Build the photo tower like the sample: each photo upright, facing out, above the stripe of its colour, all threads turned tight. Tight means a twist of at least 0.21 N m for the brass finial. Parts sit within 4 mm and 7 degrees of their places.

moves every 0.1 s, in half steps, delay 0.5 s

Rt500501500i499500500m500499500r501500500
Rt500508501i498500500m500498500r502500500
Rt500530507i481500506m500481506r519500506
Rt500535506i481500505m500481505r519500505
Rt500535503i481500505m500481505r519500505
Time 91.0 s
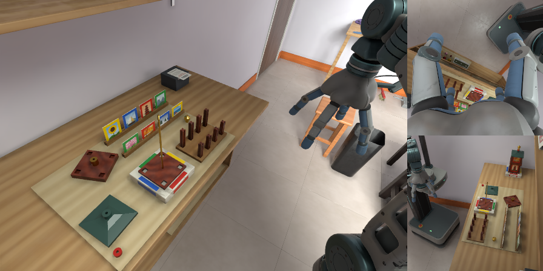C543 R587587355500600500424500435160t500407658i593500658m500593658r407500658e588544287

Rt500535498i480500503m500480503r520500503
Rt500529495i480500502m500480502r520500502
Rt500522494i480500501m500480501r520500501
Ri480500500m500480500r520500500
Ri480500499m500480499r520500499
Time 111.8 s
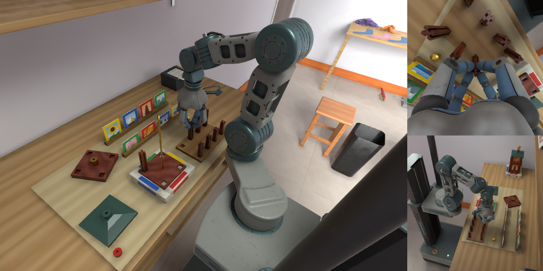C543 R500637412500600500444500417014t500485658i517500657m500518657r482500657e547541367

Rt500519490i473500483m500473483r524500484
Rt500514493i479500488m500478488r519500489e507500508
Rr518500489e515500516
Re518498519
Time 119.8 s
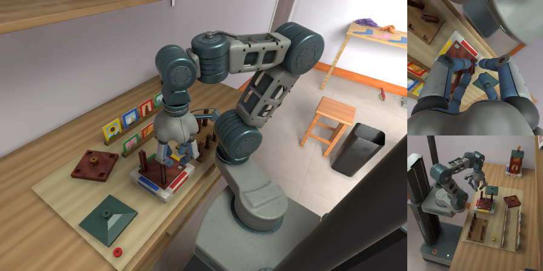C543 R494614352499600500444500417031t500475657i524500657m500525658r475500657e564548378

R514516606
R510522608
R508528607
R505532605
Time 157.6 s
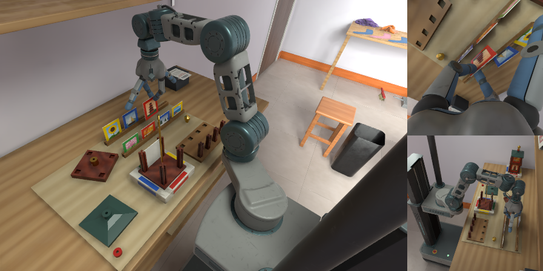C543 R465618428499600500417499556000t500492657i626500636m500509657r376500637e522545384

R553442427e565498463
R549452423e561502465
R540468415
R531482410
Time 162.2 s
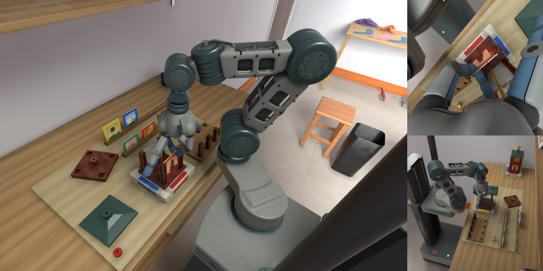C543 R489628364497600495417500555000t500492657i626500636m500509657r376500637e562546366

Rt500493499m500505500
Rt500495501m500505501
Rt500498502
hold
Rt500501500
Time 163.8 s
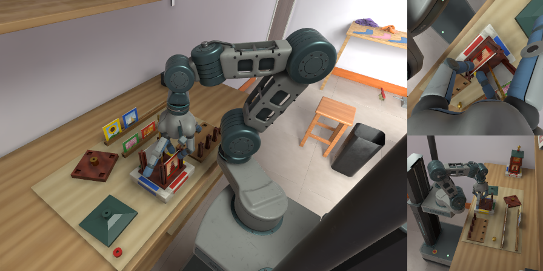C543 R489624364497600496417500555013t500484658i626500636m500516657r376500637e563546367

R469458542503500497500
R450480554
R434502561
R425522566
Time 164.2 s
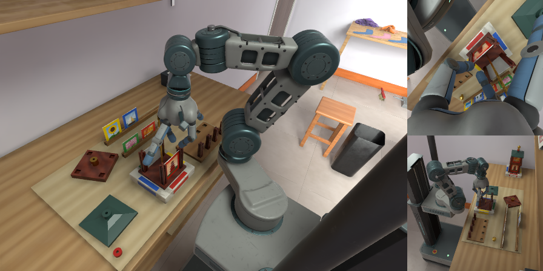C543 R490613368498600499417499555013t500484658i626500636m500516657r376500637e563546366

R423534571
R422542574
R422544576
R427546576
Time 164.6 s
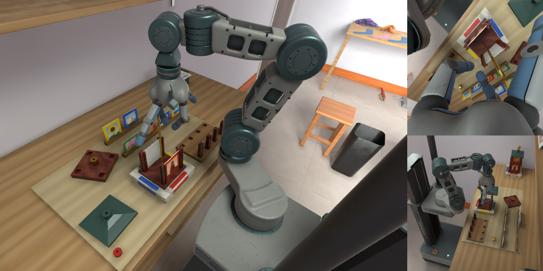C543 R479608380500600499417501555013t500484658i626500636m500516657r376500637e551542365

R430546579
R434544582
R435542586
R441540586
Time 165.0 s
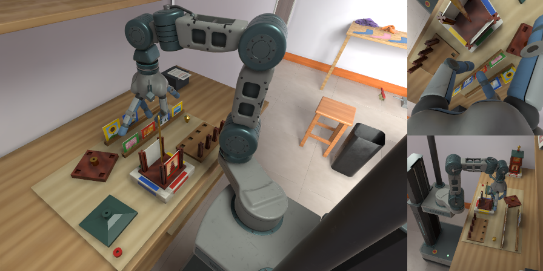C543 R463616396501600499417501555013t500484658i626500636m500516657r376500637e531541370

R447536583
R457530575501502502500
R465526563
R476520548500502504500
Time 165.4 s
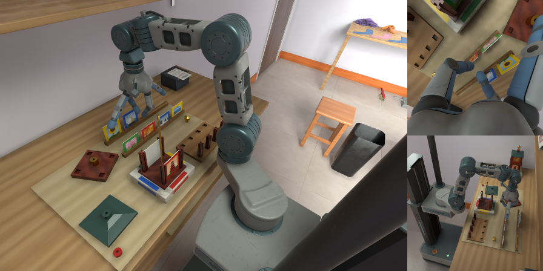C543 R451624411501600499417501555013t500484658i626500636m500516657r376500637e514546379

R484518534
R491522521
R495530509
R498532501498500501500
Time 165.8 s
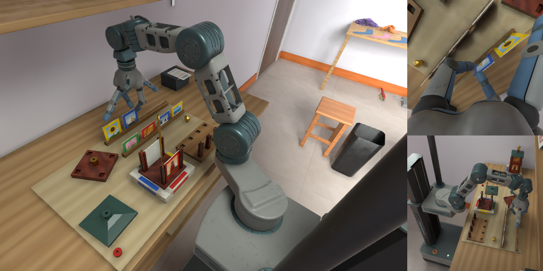C543 R441631428500600498417501556013t500484658i626500636m500516657r376500637e501554389

R502526499
R502516499
hold
hold
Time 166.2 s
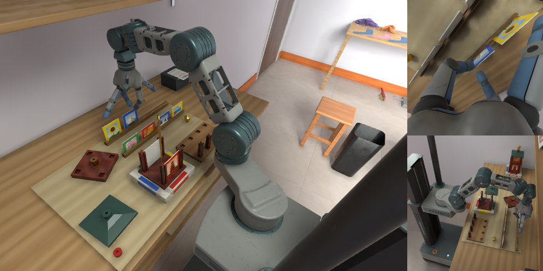C543 R439635432499600498417500556013t500484658i626500636m500516657r376500637e498557392

hold
Rt500508499m500495500
hold
Rm500494500
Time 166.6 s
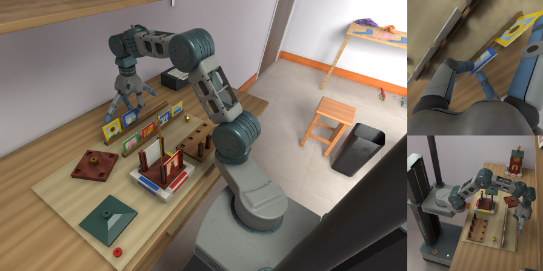C543 R440639432499600497417500556013t500484658i626500636m500516657r376500637e498558393

Rm500495499
hold
Rt500501499m500494497
Rt500502499m500492496
Rt500503498m500490495
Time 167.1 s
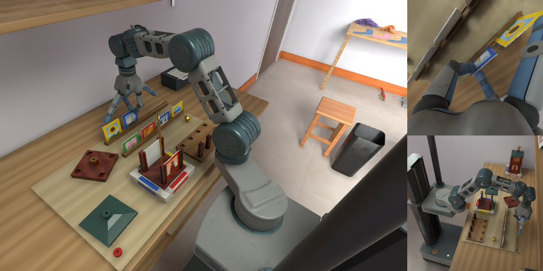C543 R440639432499600497417500556001t500491657i626500636m500511658r376500637e498558393

Rt500504498m500490494
hold
Rt500506497
hold
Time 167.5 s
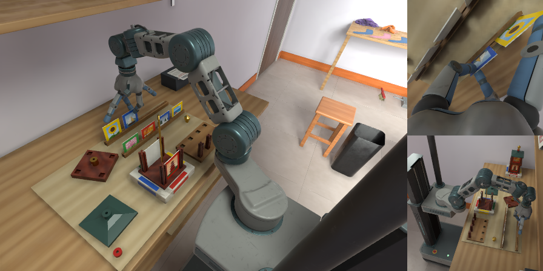C543 R440639432499600497417500556000t500491657i626500636m500509657r376500637e498558393

hold
R500484500
R500470500e509498501
R501468497
R505476491
R511478474502498499500
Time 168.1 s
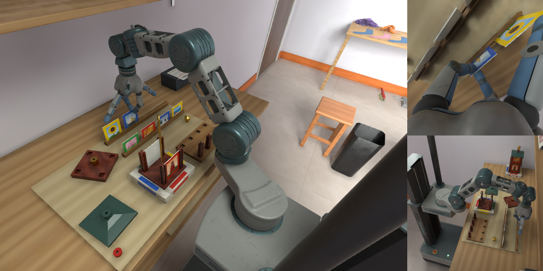C543 R440639432499600497417500556000t500492657i626500636m500508656r376500637e498558393

R518474454504500499500
R528464435504506499500
R535454420501516497500
R536446412501530497500
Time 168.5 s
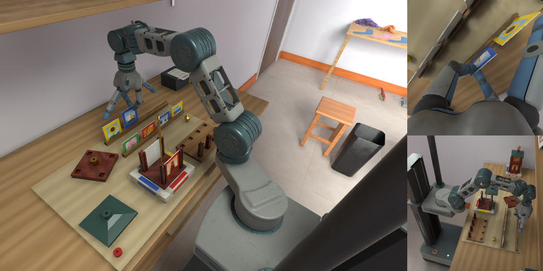C543 R440633431499600497418500557000t500492657i626500636m500508656r376500637e500557393

R537442408499544498500
R537440410499556498500
R536440412499562498500
R536438412497564499500
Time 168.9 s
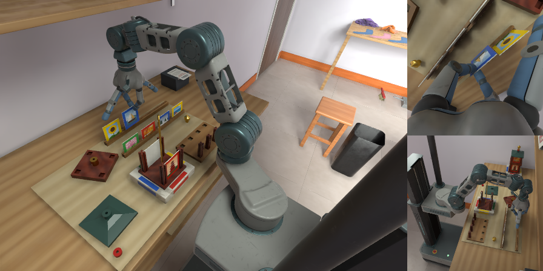C543 R445626419499600500420499560000t500492657i626500636m500508656r376500637e508549384

R535438413497560499500
R536436412497544499500
R536434411499526498500
R536434412499514498500
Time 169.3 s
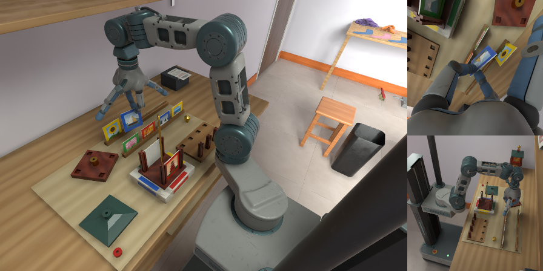C543 R452615402500600501443499582000t500492657i626500636m500508656r376500637e520542372

R538436412499512498500e537504485
R539438414499526498500
R540444415499546498500
R535458420497560499500
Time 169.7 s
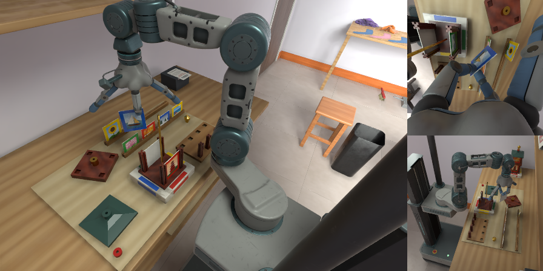C543 R460601382499600500478499598000t500492657i626500636m500508656r376500637e531541363

R533476431497568499500
R530502450499566498500
R525526466499558498500
R516550487499544498500
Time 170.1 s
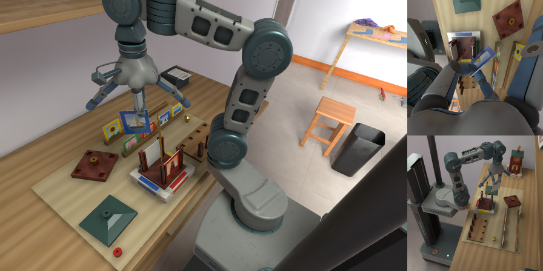C543 R469588364499600501498499600000t500492657i626500636m500508656r376500637e539542360

R512564502497532499500
R506562509498518501500
R504550509e513504512
R503534507e507502512
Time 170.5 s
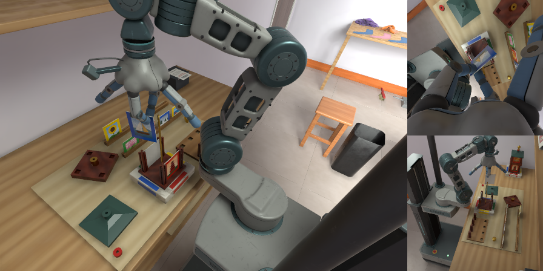C543 R475588352500600501543500590000t500492657i626500636m500508656r376500637e544545357

R500522504500500500500e502502506
R498510501
R499504498
hold
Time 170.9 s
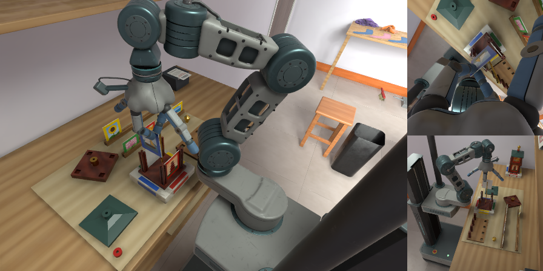C543 R476599353500600500556500583000t500492657i626500636m500508656r376500637e548547357

hold
hold
hold
R496502501500498500500e496500491
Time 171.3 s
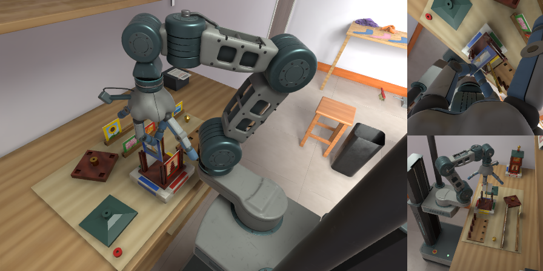C543 R476603354500600500556500583000t500492657i626500636m500508656r376500637e548547358

R494504502e495500483
R496504500500498500500e497500486
hold
R501504502
R501506502
R496506501
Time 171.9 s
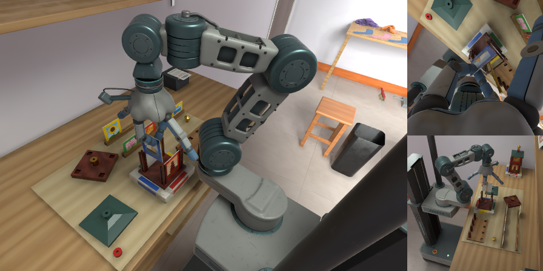C543 R476604354500600500556500583000t500492657i626500636m500508656r376500637e548547356

R494504502
R496504501
R500506500
R502508499
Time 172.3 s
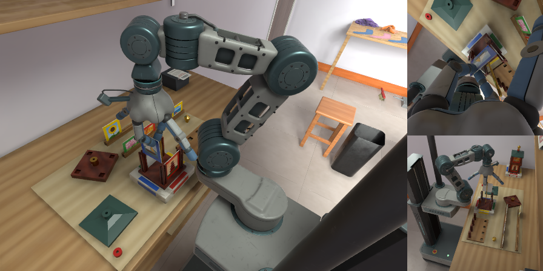C543 R476605354500600500555500584000t500492657i626500636m500508656r376500637e548547355

R502508499
R502506499
hold
R500500500
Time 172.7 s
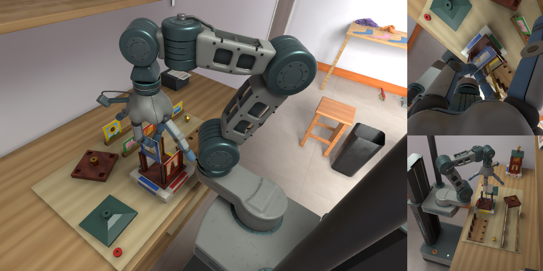C543 R475606354500600500555500583000t500492657i626500636m500508656r376500637e547547355

hold
hold
R503522497501500504500
R507544495505500507500
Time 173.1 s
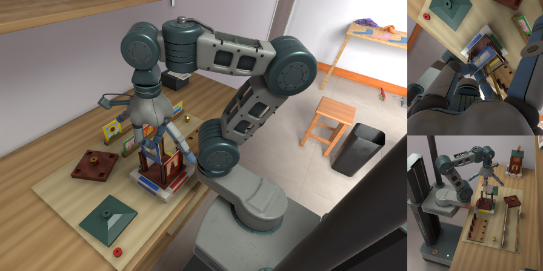C543 R475607354500600500555500583000t500492657i626500636m500508656r376500637e547547355

R506556498505500507500
R503560501
R501560502
R502556499
R502544499
